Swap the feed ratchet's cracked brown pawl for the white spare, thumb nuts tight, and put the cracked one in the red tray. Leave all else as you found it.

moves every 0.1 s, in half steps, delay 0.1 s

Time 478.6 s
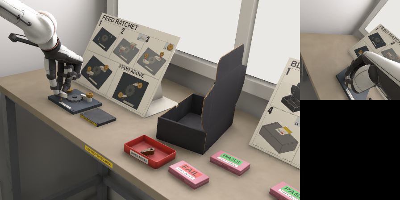C524 R429642585500600500534500594007t521552676i533580677m509579678r485561579l469559572e353526495

R500502498500498500500
R500506498
R498508498
R498506498
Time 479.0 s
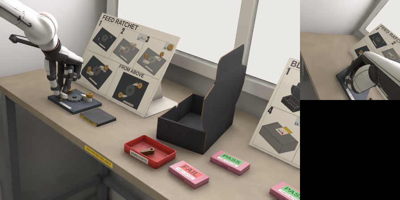C524 R429643585500600500533500594007t521552676i533581677m509579678r485561579l469559572e354527495

R498506498
R498508498
R500506498500498500500
R500506496
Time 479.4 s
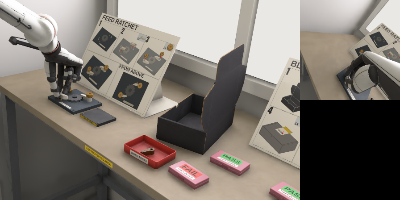C524 R429644585500600500533500594007t521552676i533581677m509579678r485561579l469559572e354527495

hold
hold
R498498498
hold
Rt501510497i499494498m500495498
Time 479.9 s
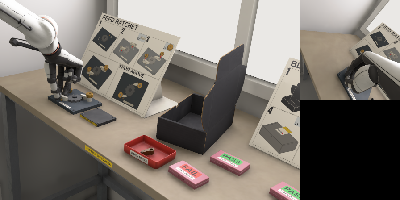C524 R429645585500600500532500595007t521552676i533581677m509579678r485561579l469559572e355527496

Rt500503499i500498499m500498499
Rt500499500i500501500m500501500
Rt500499500i500501500m500501500
Rt500498500i500502500m500502500
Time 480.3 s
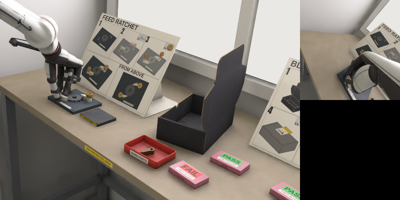C524 R429645585500600500532500595009t520551676i534581678m509580678r485561579l469559572e355527496

Rt500498500i500502500m500502500
Rt500495500i500506500m500507500r500499502l500499502
Rt501494500i500508500m500510499r501496504l500500504
Ri500505500r500497508l500499505
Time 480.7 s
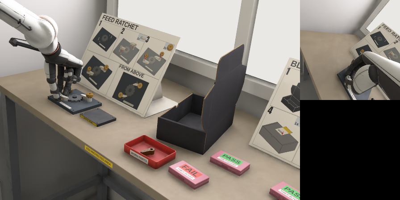C524 R429645585500600500532500595015t520548676i534585678m509584678r485560580l469559573e355527496

Rm500503500r500499505l502496505
R500494498r500500504l501497506
R500476498r500500503l500500504
R500458502500496500500m500499500r500500503l500501504
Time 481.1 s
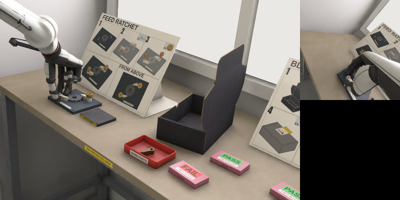C524 R429645585500600500532500595026t521543676i534590678m509591678r486557587l470555580e354527496

R507456518500482500500r500500503
R514468533500466500500r500500503
R519484545500456500500r500500503l501499501
R519494547500454502500r500500503l501499501
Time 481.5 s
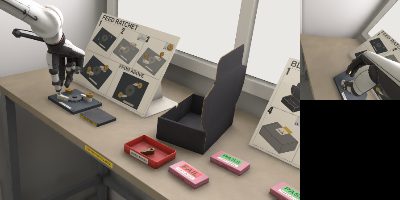C524 R431637589501600500519500598026t521543676i534590678m509590678r486557591l469556583e356528497

R515500541500458502500
R512502531500466502500
R507508520502480500500
R502514508502492500500
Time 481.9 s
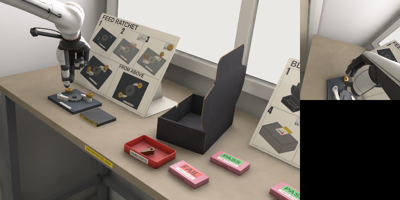C524 R434637598500600499488501599026t521543676i534590678m509590678r486557594l470555585e367538505

R500510502
hold
hold
hold
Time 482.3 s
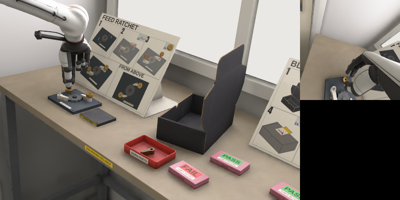C524 R435639599500600500484500599026t521543676i534590678m509590678r486557594l470555585e369540507

R500504498t500496500i500504500m500504500
R500510498
R500516498
R498518498
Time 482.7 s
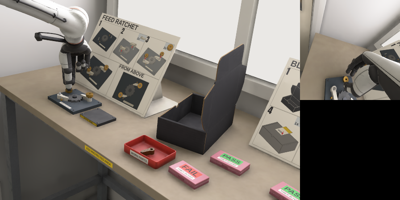C524 R435641599500600500485500599033t521540676i534593678m509594678r486557594l470555585e369541507

R498518496
R500516498
R500512498
R500508498
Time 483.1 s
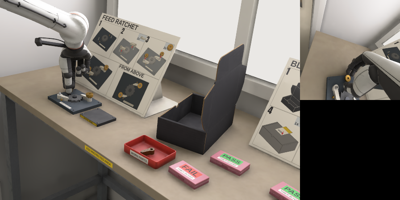C524 R435645599500600500485500599034t521539676i534594678m509594678r486557594l470555585e370542507

hold
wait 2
Rt500505500i500496500m500495500
R498500498
Rm500495500
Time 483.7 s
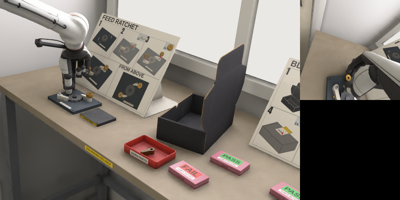C524 R435645599500600500485500599030t521541676i534592678m509592678r486557594l470555585e370542508

R498500500t500504500i500496500m500495500
Rt500504500m500495500
Rt500504500i500496500m500495500
Rt500504500i500496500m500495500
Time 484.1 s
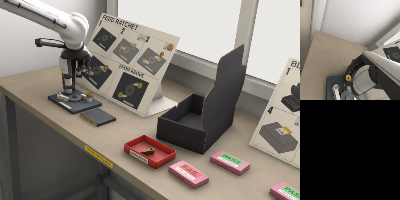C524 R435645599500600499485501599021t521544677i534587678m509586678r486557594l470555585e370542508

Rt500500499i500496500m500501500
Rt500503499i499500500m500498499
Rt501509498i499498499m500496498r500500497l500500498
Rt502515496i499496498m500493497r500500496l501500496
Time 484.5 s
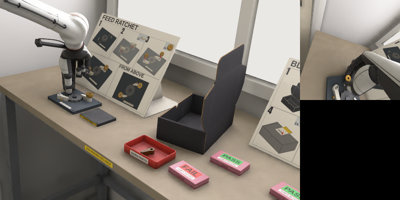C524 R435645599500600500485500599020t521544676i533585678m509584678r486557594l470555585e370542508

Rt502517496i499494498m499493497r500500496l501501496
Rt501515496r500500496l501501496
Rr500500496l501501496
Ri499493498r500501496
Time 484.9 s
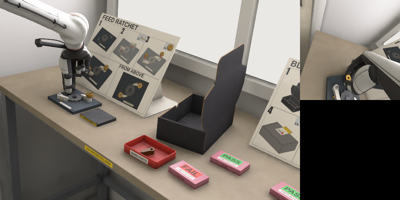C524 R435645599500600500485501599017t521547676i533586678m508584678r486557588l470556579e370542508

Rr500501496l500501497
Rr500501496l500501497
hold
R498486498r499501496l500501497
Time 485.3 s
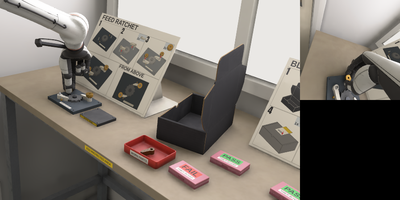C524 R435645599500600500485500599017t521547676i534585678m508584678r486558583l470558575e370542508

R498462498
R495448482502488500500
R485458457500468500500r500502499l500501499
R480478441500458500500
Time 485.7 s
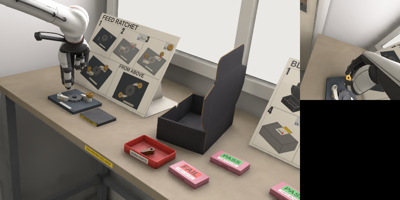C524 R434638597501600500478500598017t521547676i534585678m508584678r486559580l469559573e369540506

R478492443500460502500
R483500455498468502500r499502499
R490506469496480502500
R493508484498490502500
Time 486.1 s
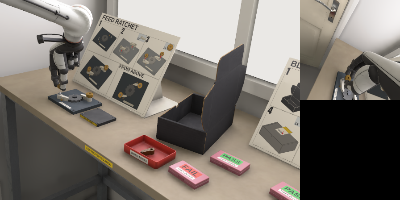C524 R430637586501600501453500588017t521547676i534585678m508584678r486561580l469560572e369539503

R496504492498496502500
hold
hold
hold
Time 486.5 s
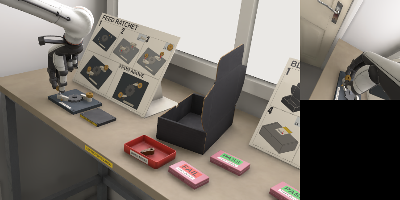C524 R430638585500600500451500587017t521547676i534585678m508584678r485561579l469560572e370539503

R500500500
R500504500
R500508500
R498510498
R498508498
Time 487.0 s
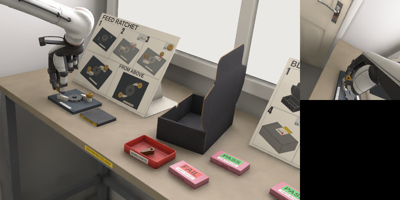C524 R430639585500600500451500587017t521547676i534585678m508584678r485561579l469560572e371540503

R498506498500502500500
R500502498500522500500
R500500498502544500500
R498496496502554498500
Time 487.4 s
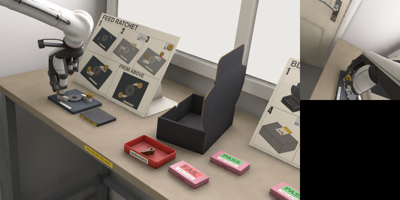C524 R430641585500600499457500590016t521547676i534585678m508584678r485561579l469560572e370539503

R498496496502554498500
R498498498502554498500
R498496498500554498500
R498496498500556498500
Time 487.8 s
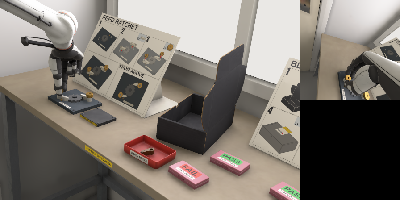C524 R430641585499600500496500600016t520547676i534585678m508584678r485561579l469560572e361531498

R498496498500556498500
R498496498500550498500
R498498498500546496500
R498496498500542496500
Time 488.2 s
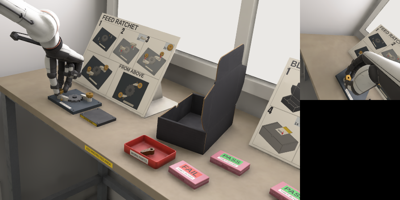C524 R429641585499600500536501593016t520547676i534585678m508584678r485561579l469560572e353526495

R498496498500534498500
R498496498500530498500
R498496498500530498500
R498496498500530498500
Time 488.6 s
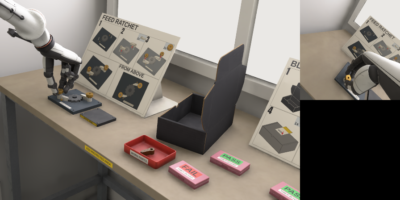C524 R429641585499600500560500580016t520547676i534585678m508584678r485561579l469560572e348524494

R498496498500528498500
R498496498498528500500
R498496500498528500500
R498496500498532498500
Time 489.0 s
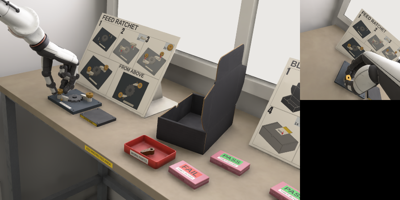C524 R429641585499600500576500565016t520548676i534585678m508584678r485561579l469560572e346524494

R498496498500536498500
R498496498500542498500
R498496500498546500500
R500496500498552500500
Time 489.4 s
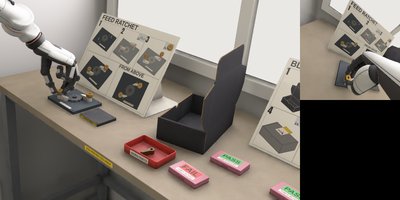C524 R429641585500600501591500542016t520548676i534585678m508585678r485561579l469560572e344524497

R500496500498554498500
R498494500498556498500
R498496500498556498500
R500496500500546500500t503512497i498492498m500492497
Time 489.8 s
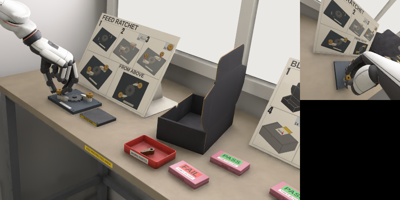C524 R429641585500600501600500503016t520548676i534585678m508585678r485561579l469560572e345527503

R498494500500526500500
hold
hold
R500496498t503510497i499493497m500493497
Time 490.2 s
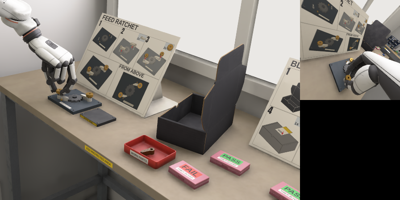C524 R429641585500600501598500481016t520548676i533585678m508585678r485561579l469560572e346529508

Rt501504499i500497499m500497499
Rt500499500i500501500m500501500
hold
Rt500499500i499502500m500502500
Rt500498500i500502500m500502500
Rt500495500i500505500m500505500r500500501l500500501
R500498498t501493500i500507500m500508499r500500504l500500504
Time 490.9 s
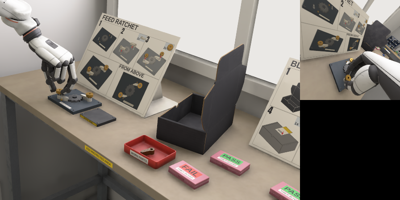C524 R429640585500600500598500482021t520545676i533588678m508588679r485561579l469560572e346529508

Rt501495500i500505500m500506499r501496508l501497507
Rr500498505l502496508
Rr500496506
Rr500498505l500500502
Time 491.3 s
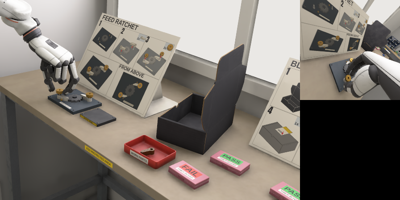C524 R429640585500600500598500482034t521539676i533594678m508595678r486558586l469557579e346529508

Rl500500503
R506500496r500500503
R513502491t501500500m501500500r500501502
R520502497500498500500r500501502l501500502
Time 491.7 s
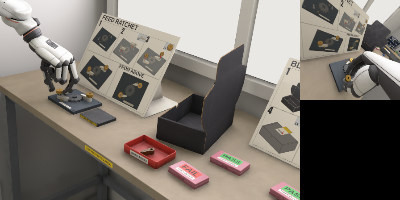C524 R429641585500600500598500482034t521539676i533594678m508595678r486556592l469556583e346529508

R518500507500494500500l501500501
R515498511500492500500
R513498511500492500500t501505500
R513498509500492498500t502507499
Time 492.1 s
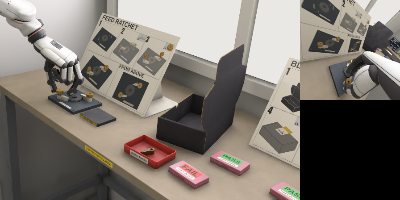C524 R433641586500600500599500486040t520533677i533594678m509595678r486557593l470556585e348530509

R512498507500492498500t502509499
R514498503500492500500t501511498
R514498501502492500500t500512498
R516498497502492498500t498512498
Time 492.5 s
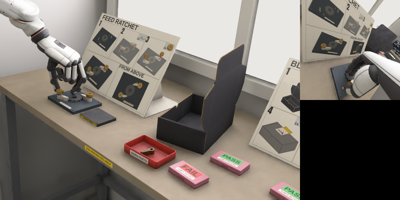C524 R435641589500600499600500491040t523534678i533594678m509595678r486557593l470556585e349531510

R516498495500492498500t497510498
R514498493500492500500t495508498
R509500491500492500500t495503499
R509498489500492500500t494501499
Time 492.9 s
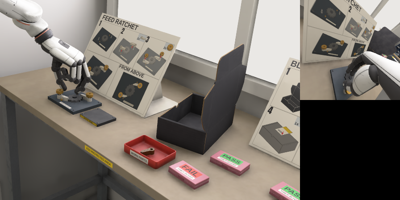C524 R438641589500600500600500497029t525544676i533594678m509595678r486557593l470556585e350531509

R509498485500492500500t493499500
R507498486500490500500t493497500
R503500486500490500500t494495501
R501500486500492500500t496493501
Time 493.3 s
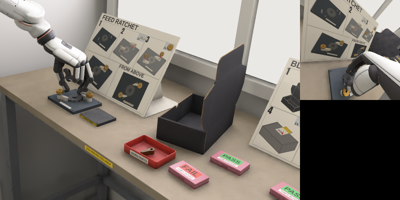C524 R440641587500600500600500503027t521547675i533594678m509595678r486557593l470556585e350531507

R499500486500492500500t497492502
R495500486500492500500t498491502
R493502486500492500500t499490502
R489502487500492500500t499489502
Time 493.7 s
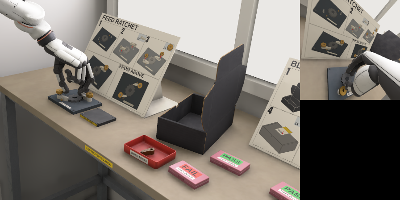C524 R441641585500600500600500509028t519545675i533594678m509595678r486557593l470556585e350529505

R487500489500492500500t500488502
R485500491500492500500t501488502
R484502493500492502500t502488502
R482502495500492502500t503489502
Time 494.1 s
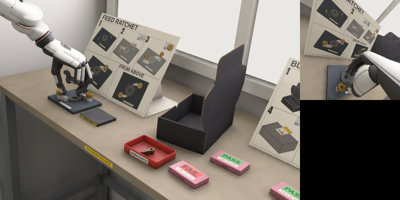C524 R439641583501600500599499515032t517541676i533594678m509595678r486557593l470556585e349528502

R484500499500492500500t505492501
R484498501500494500500t506496500
R484498503500494500500t506500500
R484498505502492500500t505503500
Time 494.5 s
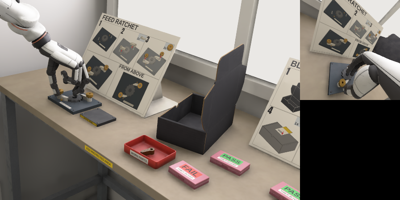C524 R436641582500600499598500521043t519530678i533594678m509595678r486557593l470556585e347526501

R486498507502492500500t505505500
R489498509500492500500t503507499
R491498511500492500500t503508499
R491498511500492500500t503508499
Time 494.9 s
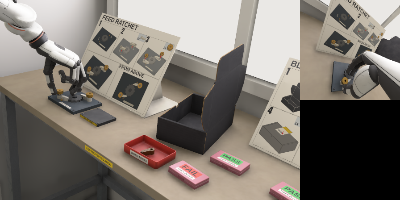C524 R434641584500600500596500527041t522532678i533594678m509595678r486557593l470556585e346526500

R493498512500492500500t503509499
R497498514502494500500t503509499
R499498514502494502500t503510498
R503496514500492500500t502511498
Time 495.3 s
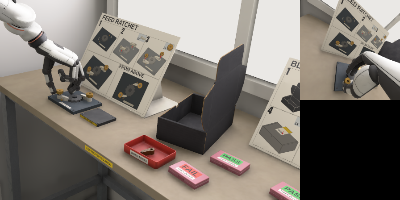C524 R432641587500600500595500533039t522534677i533594678m509595678r486557593l470556585e346526500

R505496514500492500500t501511498
R507496512502492500500
R511498509502492500500t499510498
R512498507500492500500t497509498
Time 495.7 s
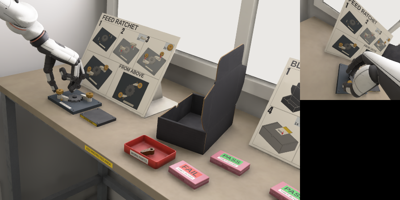C524 R432641590500600500592500538035t525538677i533594678m509595678r486557593l470556585e347527502

R512498505500492500500t496507498
R512498501500492500500t495504499
R514496499500492500500t494501499
R514498497500492500500t494500500
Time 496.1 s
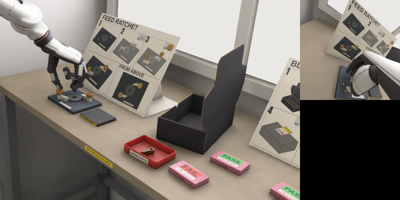C524 R434641592500600500590500544028t525545675i533594678m509595678r486557593l470556585e349528503

R514498495502492498500t493499500
R513498491500492498500t492498500
R513498489500492500500t492496500
R511498489500492500500t491494501
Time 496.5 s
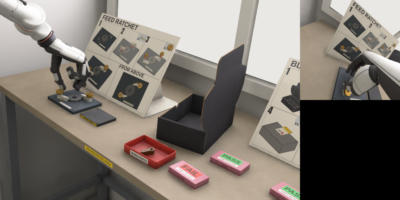C524 R437641593501600500587499549027t525546675i533594678m509595678r486557593l470556585e350528503

R509498487500492500500t493492501
R507502484500492502500t495492502
R503502484500492502500t496491502
R501502484500492500500t498490502
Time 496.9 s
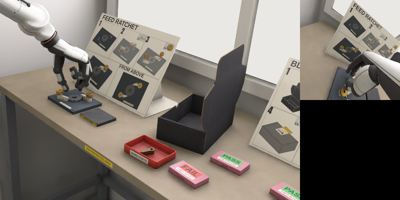C524 R439641591500600500584500554029t519545675i533594678m509595678r486557593l470556585e351528501

R499502482498492500500t498489502
R497502484498494500500t500488502
Rt502488502
Rt503489501
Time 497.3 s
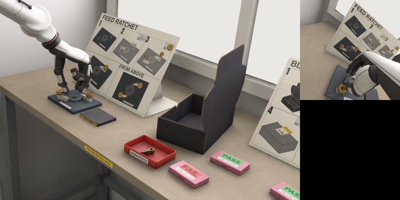C524 R440641589501600500581500558032t516541676i533594678m509595678r486557593l470556585e351528500

Rt504490501
Rt505491501
Rt506491501
R492502493500498502500t507491502
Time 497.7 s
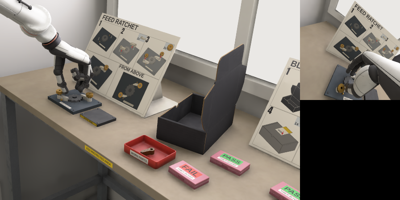C524 R440641589501600500581500559035t516539676i533594678m509595678r486557593l470556585e352528500

R489500489500494502500t508491502
R485500487500492500500t508491502
R483502489500492500500t508492502
R483502491500494502500t509493501
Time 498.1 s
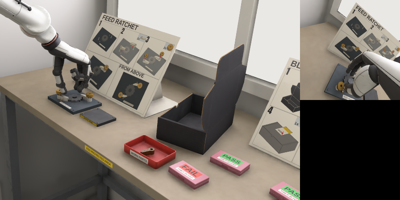C524 R439641587501600500578499562036t518537677i533594678m509595678r486557593l470556585e351527498

R484502493500494502500t509496501
R484500497500494502500t509500500
R484498499500494502500t507504500
R484498501500494500500t506506499
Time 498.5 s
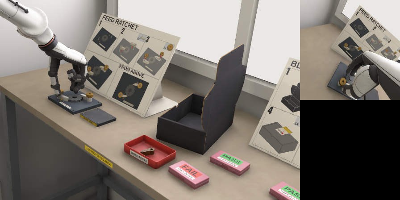C524 R436641586500600500574500567044t522529678i533594678m509595678r486557593l470556585e350526497

R484498503500494500500t504508499
R484498505502492502500t503509499
R486498507502492502500t502510499
R488498507500494500500t502510499
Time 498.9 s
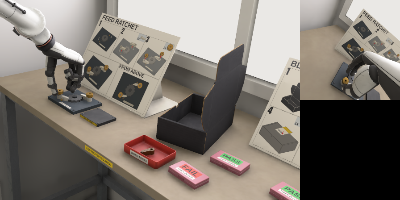C524 R433641587500600500570500571041t524532678i533594678m509595678r486557593l470556585e349525496

R489498511500494500500t501510498
R491498513500492500500t500511498
R495498512502492500500
R497498514502492500500t499511498
